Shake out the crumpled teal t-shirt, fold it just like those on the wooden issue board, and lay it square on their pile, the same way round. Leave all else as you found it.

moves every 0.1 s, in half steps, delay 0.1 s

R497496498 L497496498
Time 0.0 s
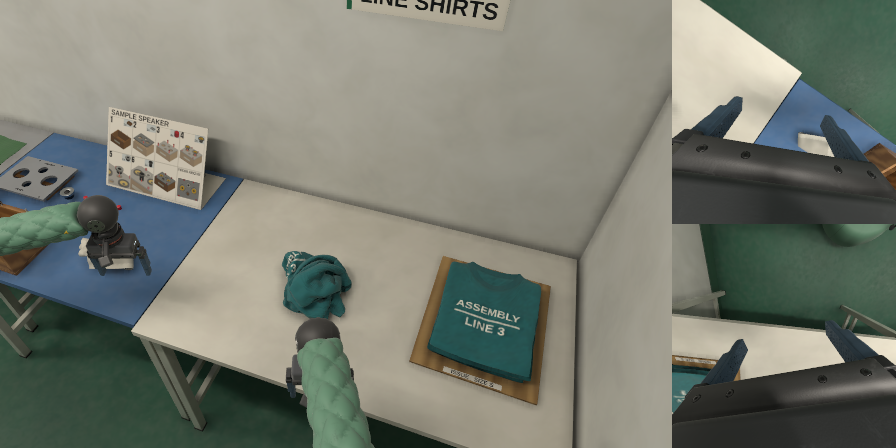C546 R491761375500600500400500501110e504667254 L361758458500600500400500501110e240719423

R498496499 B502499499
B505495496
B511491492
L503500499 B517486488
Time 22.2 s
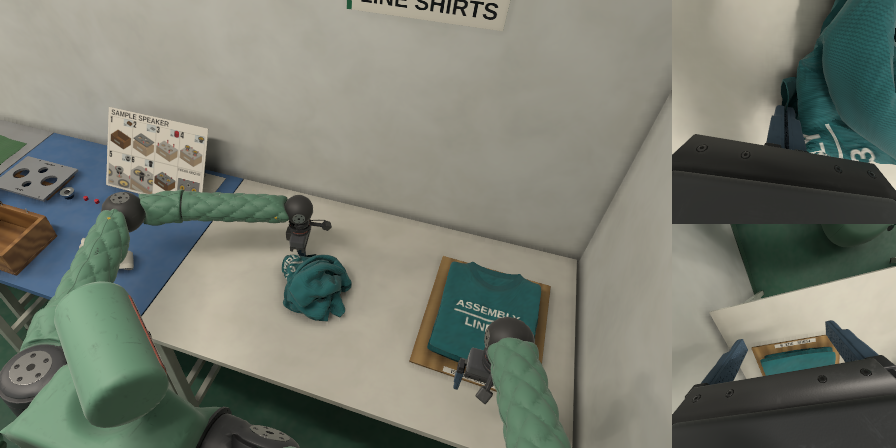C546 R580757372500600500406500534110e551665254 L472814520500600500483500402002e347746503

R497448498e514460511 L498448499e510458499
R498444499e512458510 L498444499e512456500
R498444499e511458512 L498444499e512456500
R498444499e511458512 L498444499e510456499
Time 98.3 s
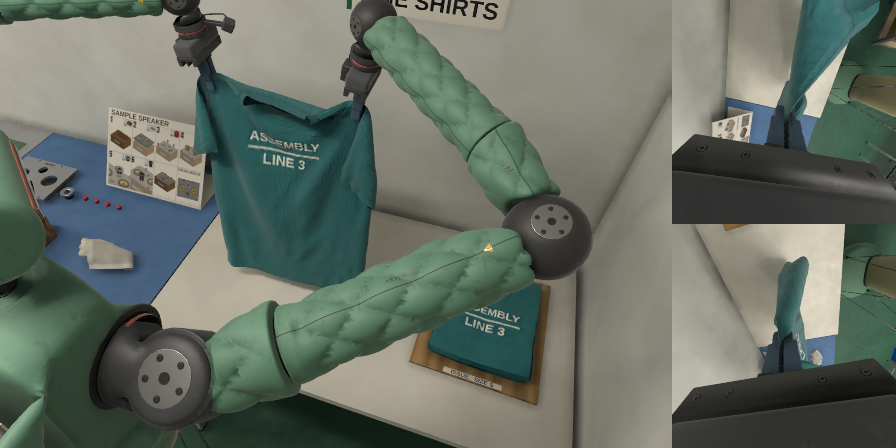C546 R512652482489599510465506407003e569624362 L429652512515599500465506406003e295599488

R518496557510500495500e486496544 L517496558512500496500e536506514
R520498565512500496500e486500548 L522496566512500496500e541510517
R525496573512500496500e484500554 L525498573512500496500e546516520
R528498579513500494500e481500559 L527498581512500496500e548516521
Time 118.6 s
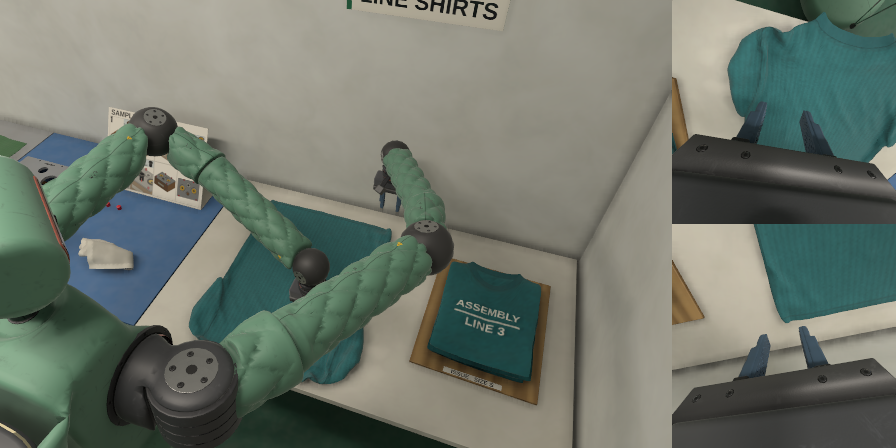C546 R545785546500600500406500535042e545695422 L485782437500600501406500535048e388673497

R498538499e477558521 L498540499e500554500
R497532498e480554520 L498534499e500548500
R497534498e480556520 L497534498e500550500
R497540498e480562520 L497540498e500556500
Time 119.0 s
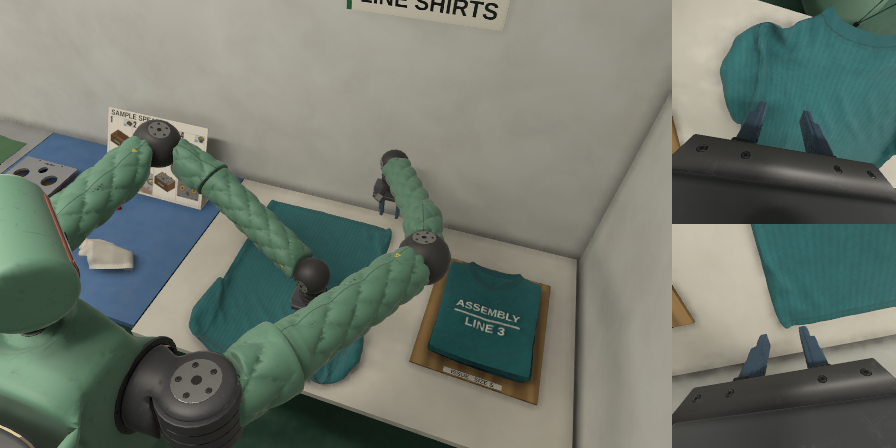C546 R545793546500600500406500535042e545703422 L485791437500600501406500535048e388681497

R498538499e480560520 L498540499e500556500
R498530499e481556519 L498532499e499550502
R498518499e481542519 L497520498e499538502
R497502498 Le500520500
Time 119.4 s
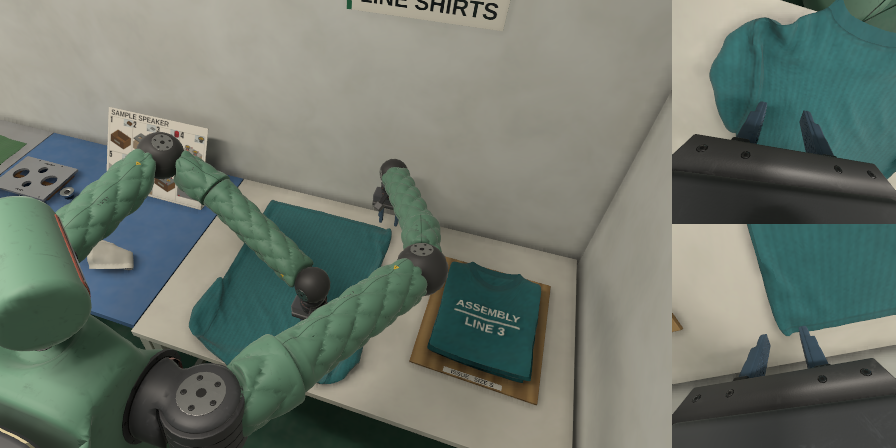C546 R546802546500600500406500535042e545713422 L485799437500600501406500535048e388690497

hold
hold
hold
hold
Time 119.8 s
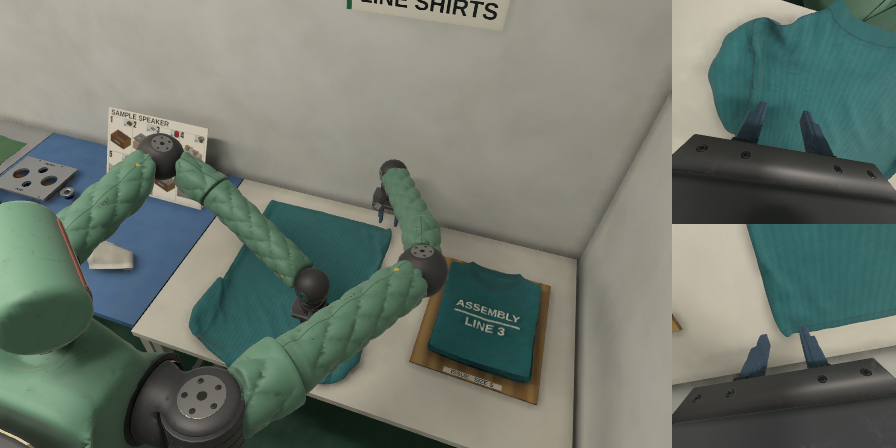C546 R545801546500600500406500535042e546714422 L485799437500600501406500535048e388691497

hold
Re478494524
Re474474533
Re471462534
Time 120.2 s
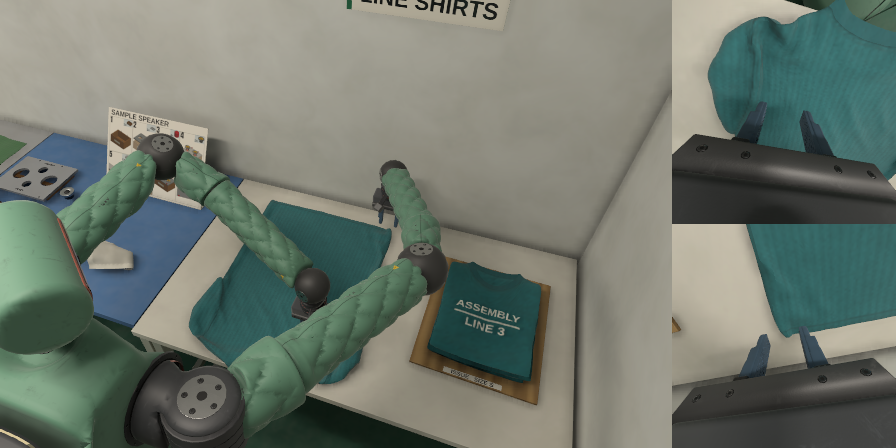C546 R546802546500600500406500535042e545713422 L485800437500600501406500535048e388691497

Re468466539
Re469474534
R498496499e466474535
Re465478537 Le503512499
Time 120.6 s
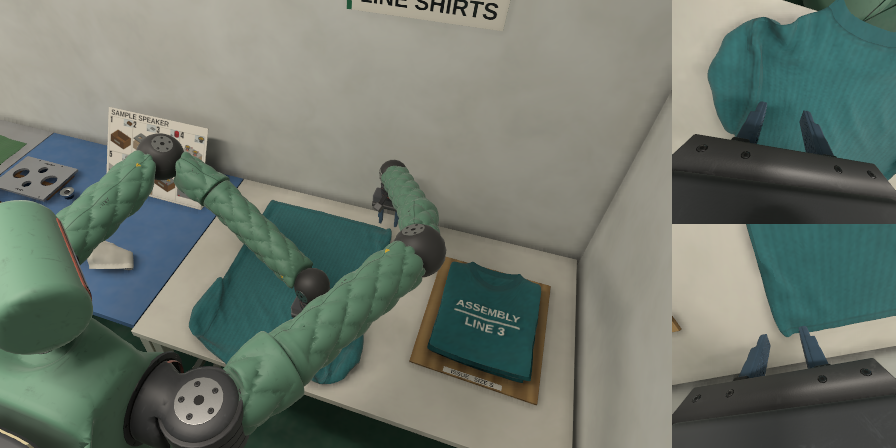C546 R545802546500600500406500535042e543701426 L485800437500600501406500535048e388691497

Re462480537 Le503512499
Re461486539
Re459488538
Re464498534
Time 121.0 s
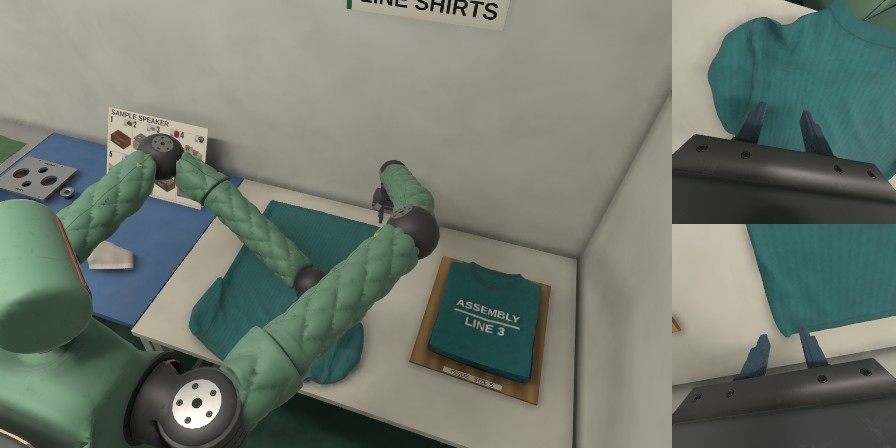C546 R545802546500600500406500535042e539692430 L485800437500600501406500535048e388691497

L498496499
hold
hold
hold
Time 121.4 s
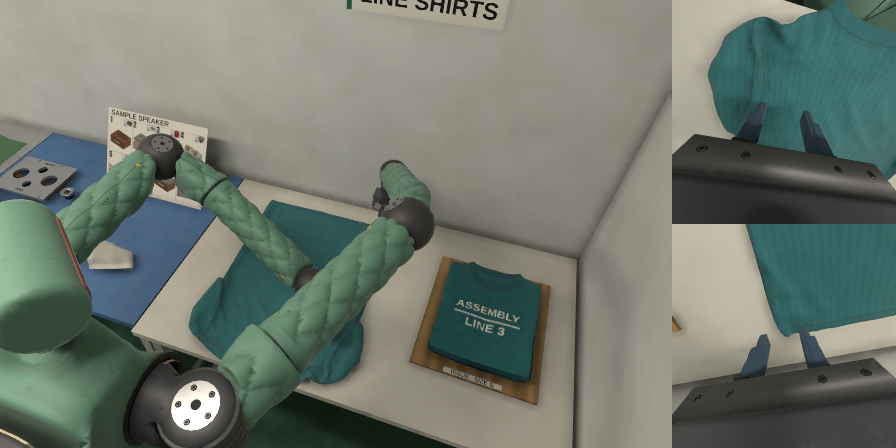C546 R545802546500600500406500535042e536687432 L485799437500600501406500535048e388691496

hold
R498504499 L524504489
R500514500 L549508479
R502522501e489564514 L565512473
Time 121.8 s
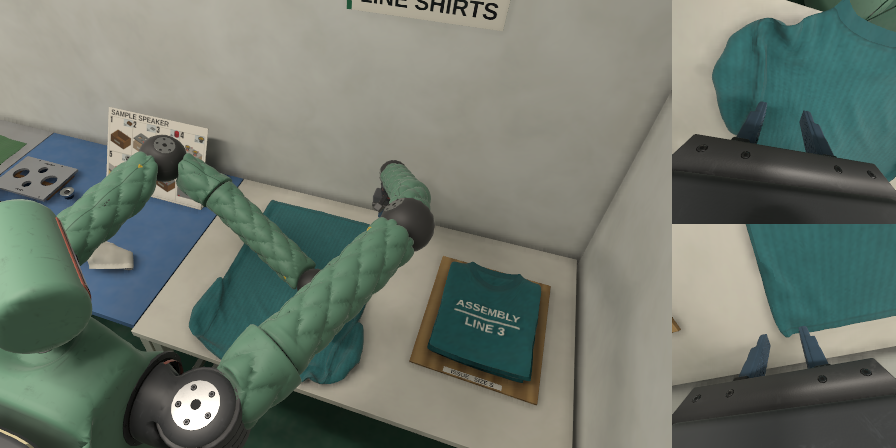C546 R545803546500600500406500535042e536688432 L489800435500600501406500535048e389692496

R502522501e489564514 L567512474498500499500
R501522498e489562514 L565512473
R499516502e486556515 L562510473
R499518502 L560510472500500500500
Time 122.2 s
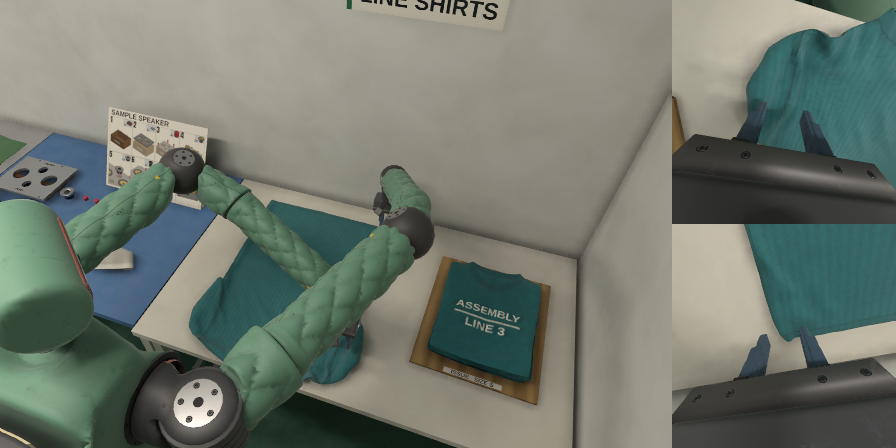C546 R546808547500600500406500535042e536694432 L503803430500600500406500535048e401697490

R499518502e481558514 L557510474
Re483548515 L536502485
R499502497 L510500495
hold
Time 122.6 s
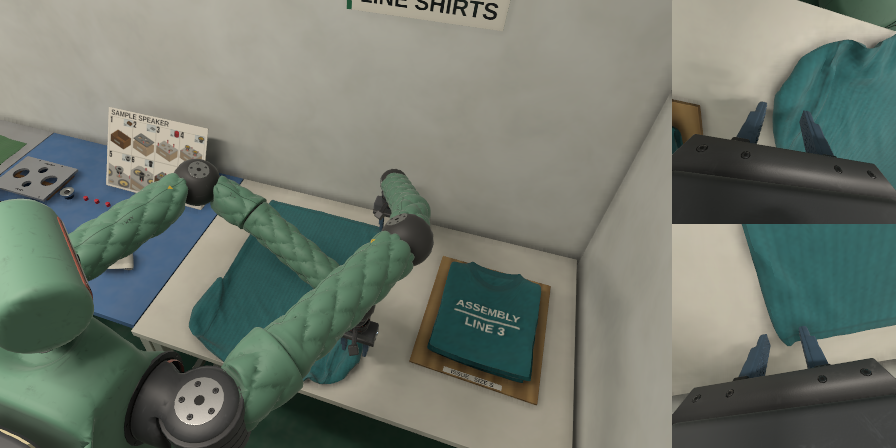C546 R547812547500600500406500535042e536700432 L513805427499600500406499535048e411701483

hold
hold
hold
L499496497
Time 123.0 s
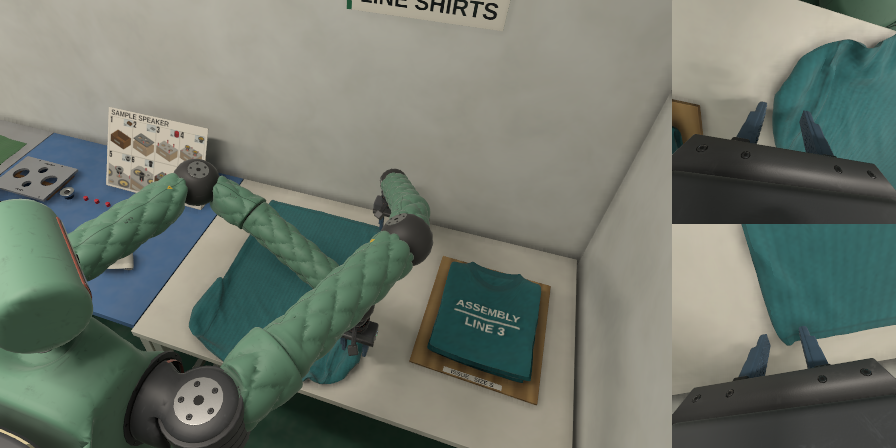C546 R547812547500600500406500535042e536700432 L512805427500600500406500535048e411701483

L499496497
R497496498 L499496497
hold
hold
hold
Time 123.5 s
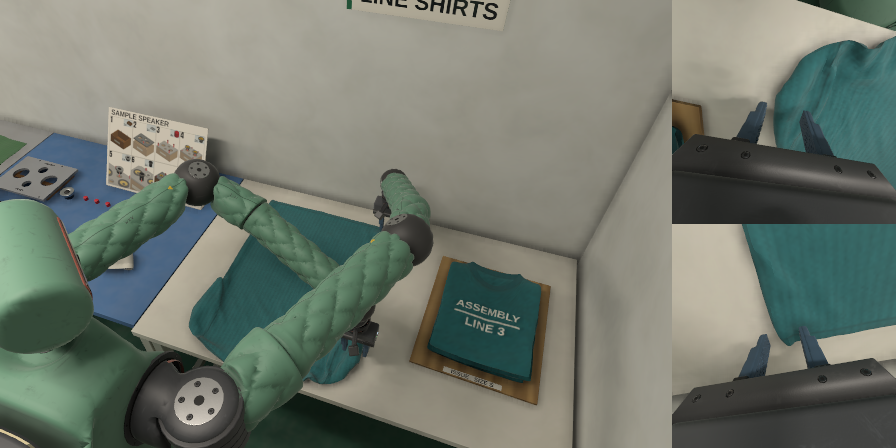C546 R547812547500600500406500535042e536700432 L513805426500600500406500535048e411701483

R497502498 L496510500
R497508498e483548515 L496522500
R496512500e484558514 L496530500
R497512498e484554514 L496528500
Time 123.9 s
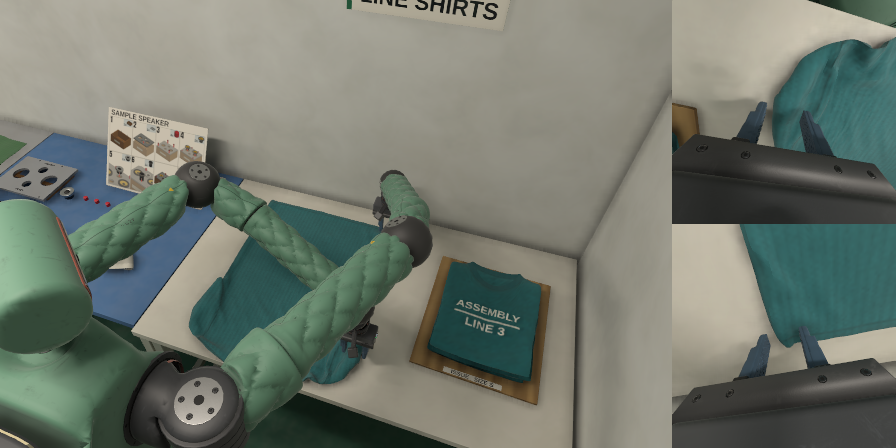C546 R546813547500600500406500535042e536701432 L512809426500600500406500535048e411702483

R496510500e480548516 L494530501
R496508500e478540517 L494526501
L496516500
hold
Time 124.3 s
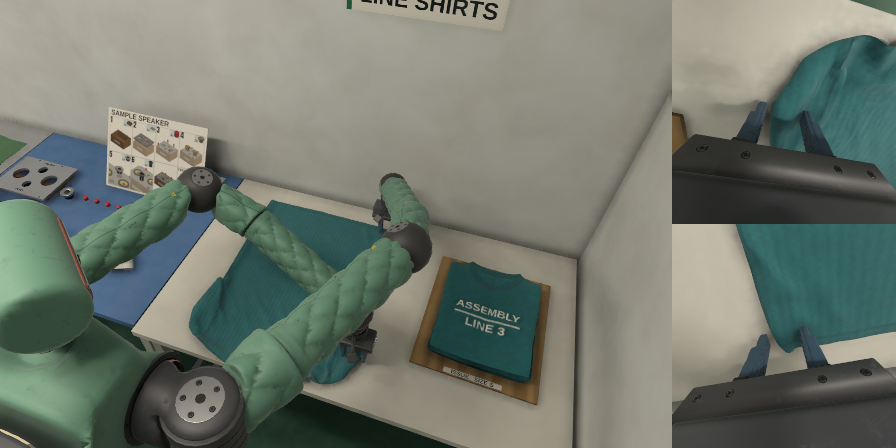C546 R546817547500600500406500535042e537706432 L512815427500600500406500535048e411706482

R497494498
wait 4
R497494498
hold
R497494498
hold
hold
R497496498 L497498498
R497500498 L497502498
R498504499 L498504499
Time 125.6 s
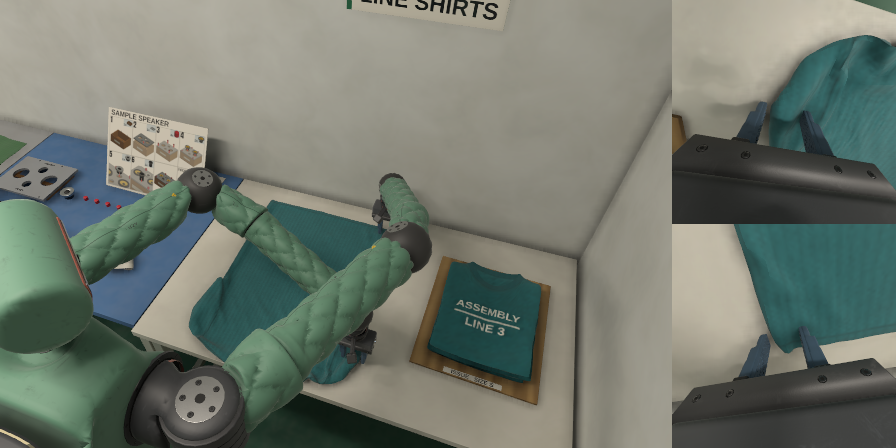C546 R546816547500600500406500535042e536706432 L512815427500600500406500535048e411707482

R498504499 L498504499
R498504499 L498504499
R499502497 L497504498
R498504496 L498506499
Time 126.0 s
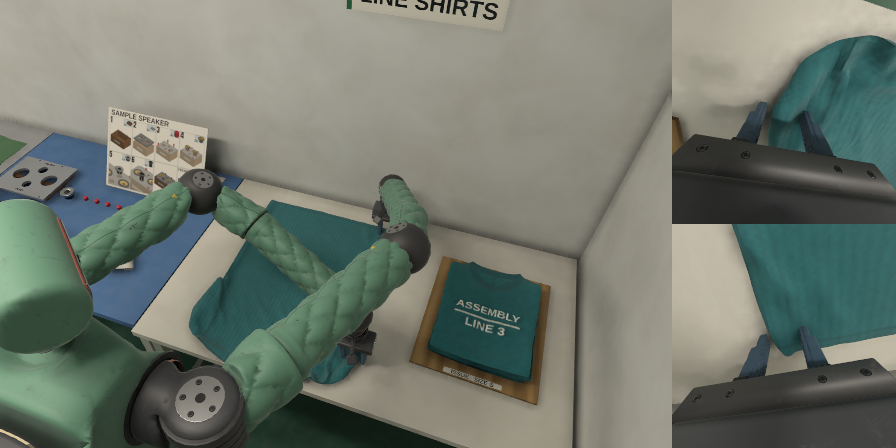C546 R546818548500600500406500535042e536707432 L512817427500600500406500535048e412708482

R498506496 L498506499
R497496498500500500500 L498498499
L497494501
hold
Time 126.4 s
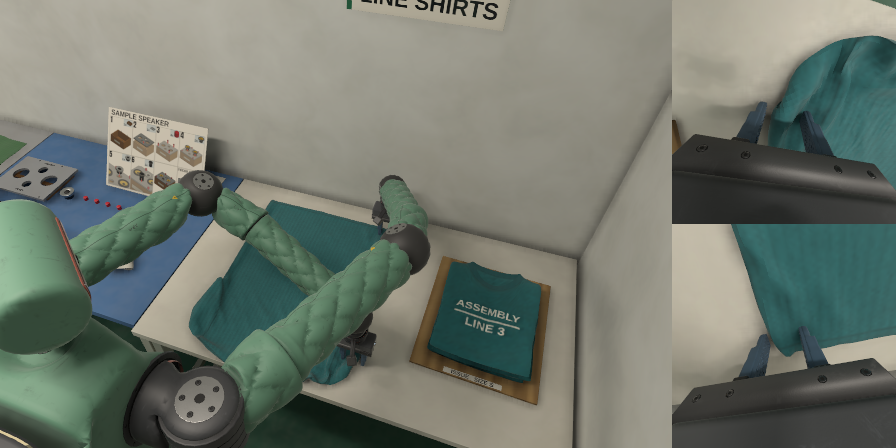C546 R546818548500600500406499535042e536707432 L512818427500600500406500535048e412709482

hold
hold
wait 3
R497498498 L496498500
R497500498 L496500500
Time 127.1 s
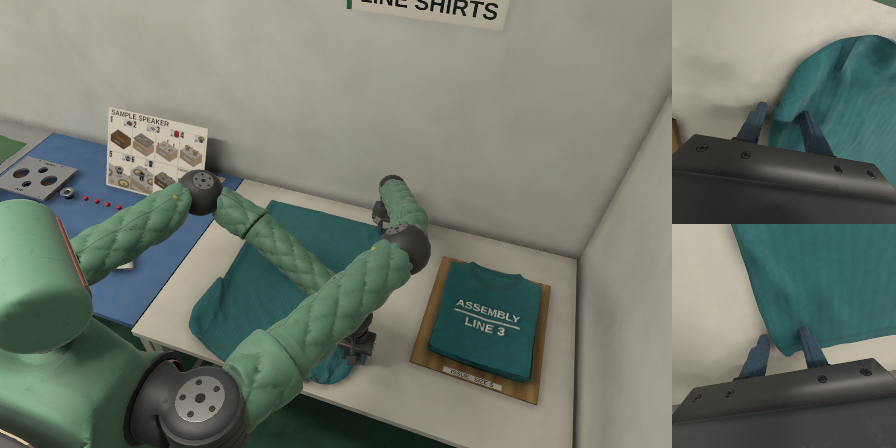C546 R546818548500600500406499535042e536707432 L512818427500600500406500535048e412709482

L498502499
R497500498 L498502499
hold
R497502498499500497493 L498500499500500500491
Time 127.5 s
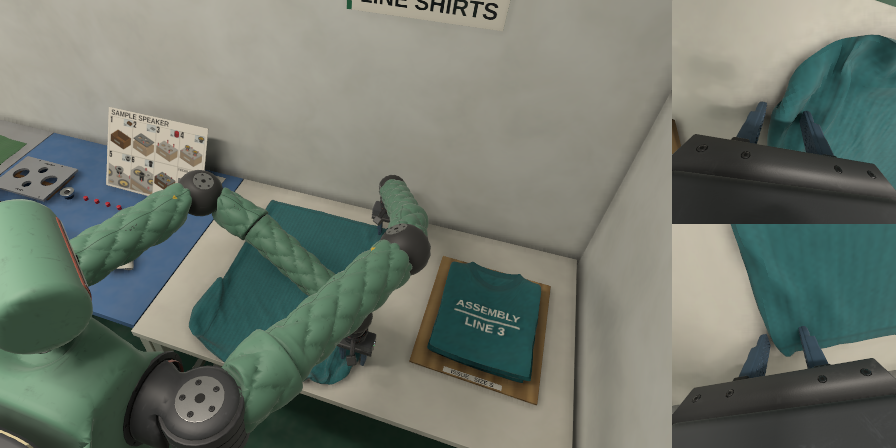C546 R546818548500600500406499535041e536708432 L512818427500600500406500535048e412709482

hold
hold
hold
L498502499
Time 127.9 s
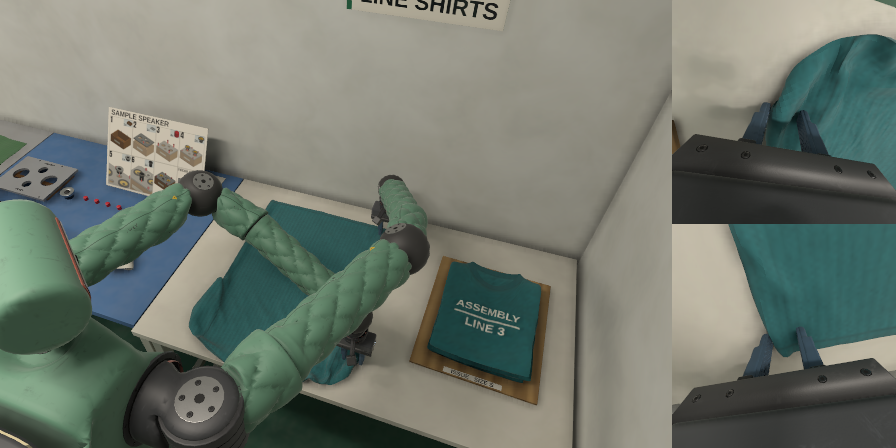C546 R545818548500600500406500535034e536707432 L512818427499600500406499535039e412709482

hold
hold
hold
hold
hold
hold
R499500497 L498502499
hold
R499502497
hold
hold
hold
hold
hold
hold
hold
hold
hold
hold
hold
hold
hold
hold
hold
R498500496
hold
R499502497
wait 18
R499500497500500500493 L498502499499500497493
R499502497
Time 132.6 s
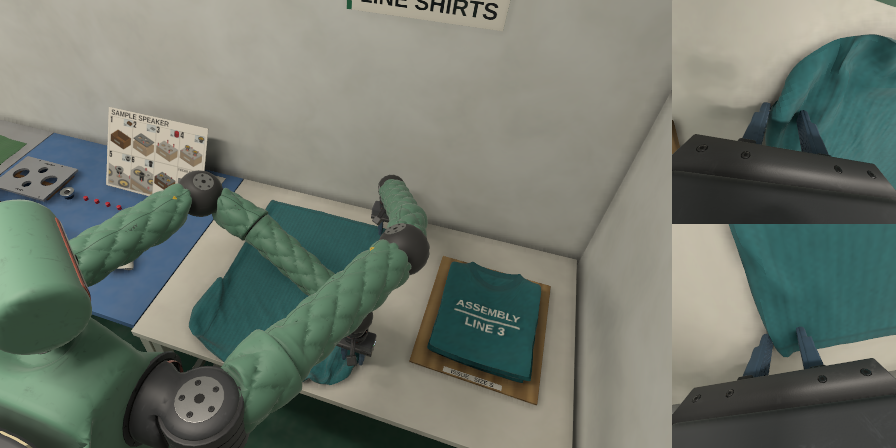C546 R545818548500600500406500535034e536708432 L512818427499600500406499535039e412709482

L498502499501500498492
hold
hold
hold
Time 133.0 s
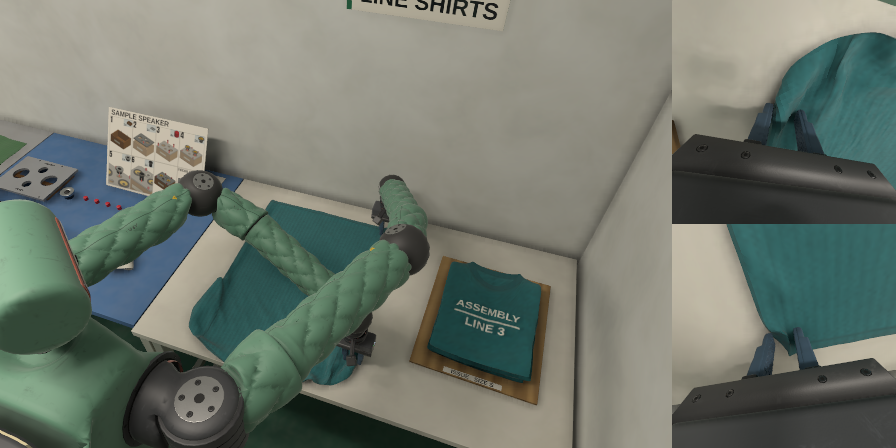C546 R546818548500600500406499535028e536708432 L511818427500600500406499535031e412709482

hold
hold
hold
hold
hold
hold
hold
hold
hold
hold
hold
hold
hold
hold
L498500499
hold
L498502499
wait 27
R498504496499500497493 L498502499498498499492
R498502496
hold
hold
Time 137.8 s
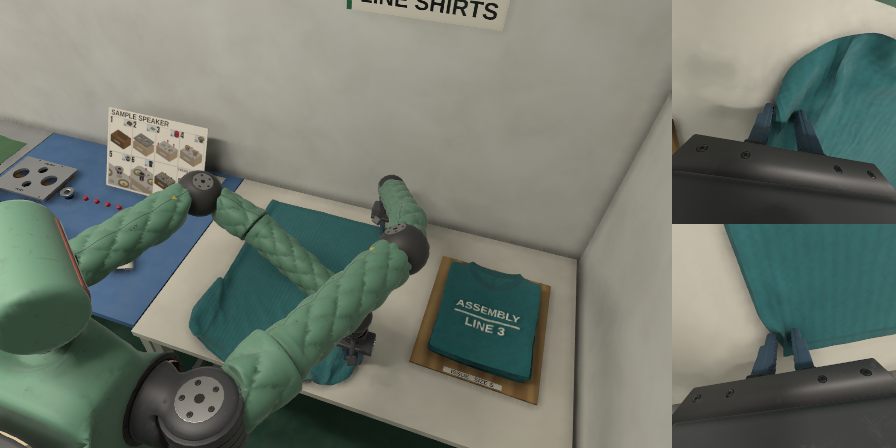C546 R545818548500600500406500535021e536708432 L511818427499600499406500534023e412709482

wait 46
R500502496500500500493 L499502497501500498492
hold
hold
R498502496498500499500
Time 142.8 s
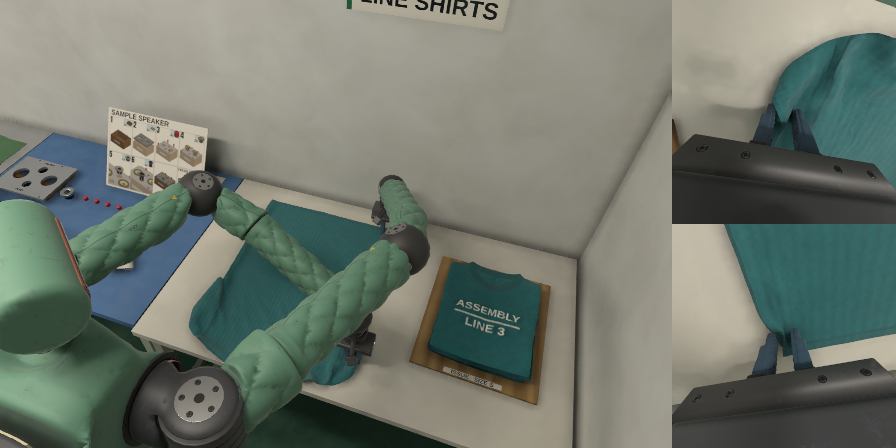C546 R545818548500600501406500535014e536708432 L512818427500600500406500534020e412709482

R498502496498500499494 L498502499500500500493
hold
R500502496498500499495 L498502499498500499495
L498502499498500499495
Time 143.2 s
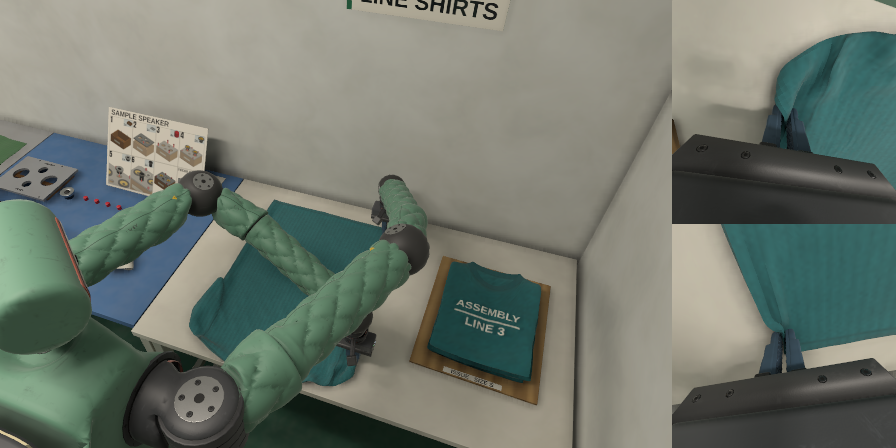C546 R545818548500600500406500535007e536708432 L512818427499600500406499534009e412709482

hold
R499502497501500498500
L498502499501500498500
hold
